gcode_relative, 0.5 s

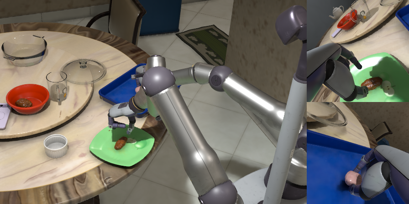R 797 -98 30, 10 -4 -99, 93 -36 11, 8, tips 17 29 137, 24 72 138, 5 36 96, -11 30 86. L 567 174 84, 2 1 -100, -83 -56 -2, 23, tips 17 -20 137, 25 -82 138, 5 -37 99, -11 -31 88. Camera -656 1031 1331, 62 -51 -60, -62 -79 4

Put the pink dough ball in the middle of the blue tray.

T1 G91 G1 X-0.2 Y-0.4 Z-3.8 A0.0 B0.0 C0.0 S11.6
T1 M100 (thumb) 0.0 -5.2 0.1
T1 M100 (index) 0.5 4.7 0.0
T1 M100 (middle) 0.0 0.5 0.9
T1 M100 (ring) 0.0 0.4 1.2
T2 G91 G1 X2.7 Y-4.2 Z-10.7 A0.2 B0.2 C0.3 S22.4
